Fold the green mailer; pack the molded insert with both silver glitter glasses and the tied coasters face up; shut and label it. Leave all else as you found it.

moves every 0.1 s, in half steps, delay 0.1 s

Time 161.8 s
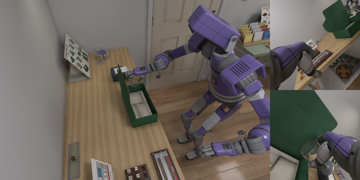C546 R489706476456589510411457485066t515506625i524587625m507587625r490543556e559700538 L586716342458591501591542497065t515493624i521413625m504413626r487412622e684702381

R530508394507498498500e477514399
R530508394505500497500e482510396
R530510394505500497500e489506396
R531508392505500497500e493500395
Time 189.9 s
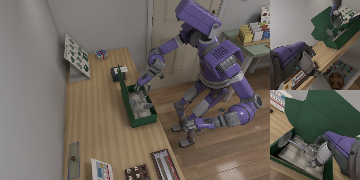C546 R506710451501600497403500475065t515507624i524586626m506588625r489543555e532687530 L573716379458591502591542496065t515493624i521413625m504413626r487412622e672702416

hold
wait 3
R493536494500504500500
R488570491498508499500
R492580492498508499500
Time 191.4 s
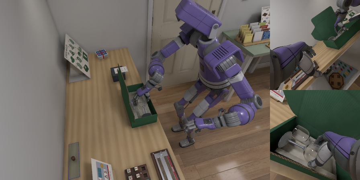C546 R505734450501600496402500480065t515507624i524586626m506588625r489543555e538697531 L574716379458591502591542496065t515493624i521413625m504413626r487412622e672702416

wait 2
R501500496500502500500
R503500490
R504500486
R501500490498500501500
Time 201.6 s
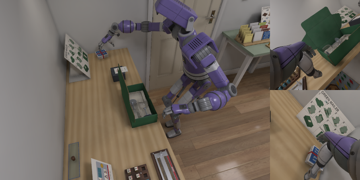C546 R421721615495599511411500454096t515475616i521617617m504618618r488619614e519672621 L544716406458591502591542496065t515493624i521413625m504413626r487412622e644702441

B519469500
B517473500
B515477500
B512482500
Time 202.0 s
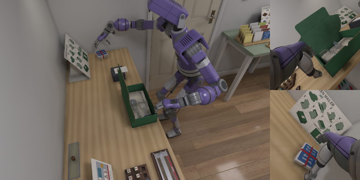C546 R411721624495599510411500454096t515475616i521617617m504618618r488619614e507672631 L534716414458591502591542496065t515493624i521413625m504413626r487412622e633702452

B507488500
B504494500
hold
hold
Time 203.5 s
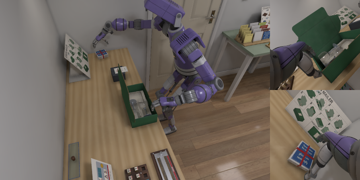C546 R405723628495599511411500454096t515475616i521617617m504618618r488619614e502673635 L529716419458591502591542496065t515493624i521413625m504413626r487412622e628702456

R491566494t500501501i500499501m500499501r500499501
R495558495501500502500t500505502i500499500m500499500
R497548497t500501501i500499501m500499501r500499501
R498542499
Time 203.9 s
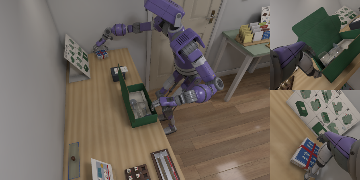C546 R403739627494599511411500454096t515478618i521616617m504617618r488619615e499679629 L529716419458591502591542496065t515493624i521413625m504413626r487412622e628702456

R500536500t500498499
R500524500
hold
hold
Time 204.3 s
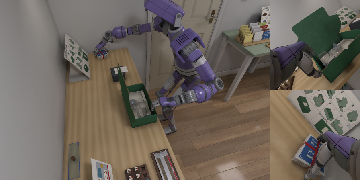C546 R403745626494599511411500454096t515477617i521616618m504617619r488618615e498681625 L529716419458591502591542496065t515493624i521413625m504413626r487412622e628702456

Rt500502501i500498502m500497502r500496502
Rt500509505i500492505m500491505r500491505
Rt500512507i500487507m500487506r500487506
Rt500510505i500486506m500487504r500488504
Ri500499500m500494501r500490502
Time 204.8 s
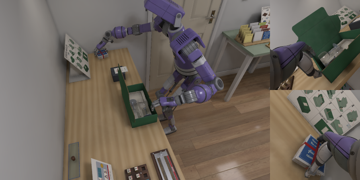C546 R403744626494599511411500454096t515483621i521612621m504609624r488610620e498681625 L529716419458591502591542496065t515493624i521413625m504413626r487412622e628702456

Rt500513504i500493502m500501499r500498501
Rr500498501
R501502502t500514504
Ri500493503m500497501
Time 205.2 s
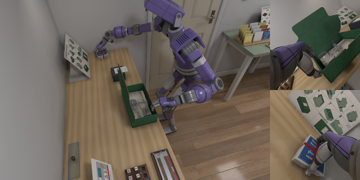C546 R403744626494599511411500454096t515485622i521610622m504608624r488607621e498681625 L529716419458591502591542496065t515493624i521413625m504413626r487412622e628702456

Rt499513503i500492503m500496501
Rt499514504i500491504
Rt499515504i500489504
Rt499516504m500496501
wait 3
Rt499518504i499487504r500495501
Rt499520504m500496500
hold
Rt499522505i500487504m500495501
Rt499517504i500490504m500496501r500496501
Rt500505501i500497501m500499500r500499500
Rt500500499i500499500m500500499r500501500
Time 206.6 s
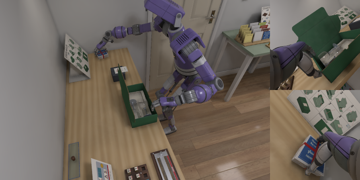C546 R403744626494599511411499454096t515486622i521611622m504608624r488607621e498681625 L529716419458591502591542496065t515493624i521413625m504413626r487412622e628702456

Rt500499499i500501499m500501499
Rt500498499i500504498m500503499r500502500
R501502502t500498499i500502499m500503499r500503499
Rt500495497i500504497m500506497r500507496
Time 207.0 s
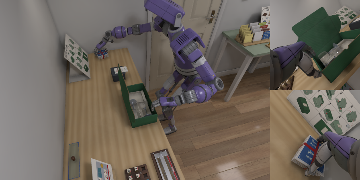C546 R403744626493599511411499454096t516483621i521614621m504609623r488609620e498681625 L529716419458591502591542496065t515493624i521413625m504413626r487412622e628702456

Rt500493496i500507494m500508495r500508495
Rt499494497i500508493r500508495
Rt498497498i500506494
Rt500499499i500500499
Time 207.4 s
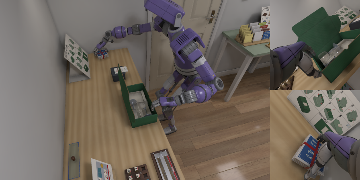C546 R403745627494599511411500454096t515476617i521620615m504617618r488618615e498681625 L529716419458591502591542496065t515493624i521413625m504413626r487412622e628702456

Ri500497502
hold
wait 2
R500498500
hold
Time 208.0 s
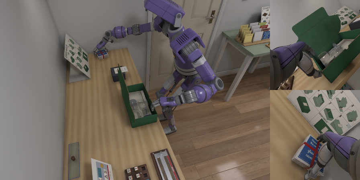C546 R403744627494599511411500454096t516476616i521618616m504618618r488619614e498681625 L529716419458591502591542496065t515493624i521413625m504413626r487412622e628702456

R500494500
R500490500
R500478500
R500468500
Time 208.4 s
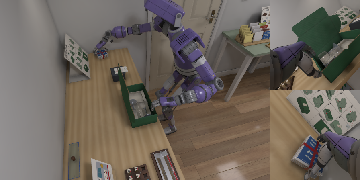C546 R403743627494599511411500454096t516476616i521618616m504618618r488619614e498681626 L529716419458591502591542496065t515493624i521413625m504413626r487412622e628702456

R500456500
R502452501
R502466501
R501486502501502498500
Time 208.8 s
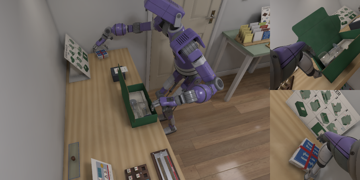C546 R403736627494599511411500454096t516476616i521618616m504618618r488619614e499678629 L529716419458591502591542496065t515493624i521413625m504413626r487412622e628702456

R502514501
R500534500t499501501i500499501m500499501r500499501
R500542500t500504502
R500540500t500501501
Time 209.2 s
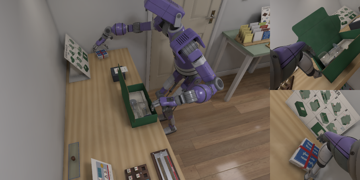C546 R404735627495599511411501455096t516476616i521618616m504618618r488619614e499679629 L529716419458591502591542496065t515493624i521413625m504413626r487412622e628702456

R500536500r500499500
R500532500
R500520500500500500500t500499499
hold
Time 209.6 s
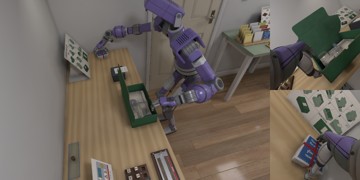C546 R404744627495599511411501455096t515477617i521617617m504617619r488618615e498681626 L529716419458591502591542496065t515493624i521413625m504413626r487412622e628702456

hold
Rt500502501i500497502m500497502r500498502
Rt500508505i500491505m500492505r500492505
Rt500511507i500488507m500488506r500488506
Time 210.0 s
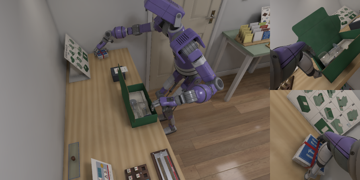C546 R404745627495599511411501455096t515477617i521617618m504616619r488617615e498682625 L529716419458591502591542496065t515493624i521413625m504413626r487412622e628702456

Rm500488504r500487504
Rt500509503i500501499m500498500r500489502
Rt500517505i500489504m500499500r500498501
Rt500532506i499480505m500495500r500497501
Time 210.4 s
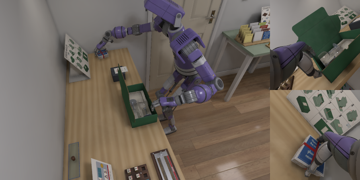C546 R403744627495599511411500455096t515483621i521613621m504607625r488606620e497681625 L529716419458591502591542496065t515493624i521413625m504413626r487412622e628702456

Rt500544505i499472507m500490502r500494502
Rt500537505i500476506m500492501
Rt500537505i500477506
Rt500539505i500477506m501492501
Rt500540505i500476506
Rt500542505i500475506
R503506503
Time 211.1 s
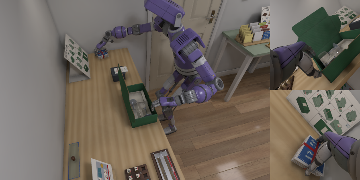C546 R403744627494599510411499455096t515485622i521611622m504606625r487606621e498681625 L529716419458591502591542496065t515493624i521413625m504413626r487412622e628702456

R503494503
R503480503
R506462502
R505444497e513476530
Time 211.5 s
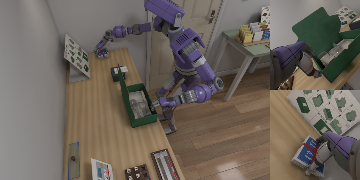C546 R404742627495599511411501455096t515485622i521609623m504606625r487606621e499681627 L529716419458591502591542496065t515493624i521413625m504413626r487412622e628702456

R508434494e513470535
R510424492
R512422493t500544504i499479504m500492500r501495501
R512426495
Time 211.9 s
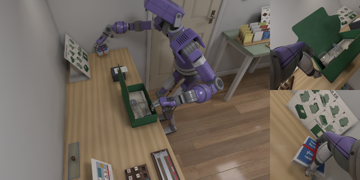C546 R406729626495599512411501455096t515484622i522609623m504606625r487606621e502676633 L529716419458591502591542496065t515493624i521413625m504413626r487412622e628702456

R507454496
Ri499477505m500488501r500496501
hold
hold
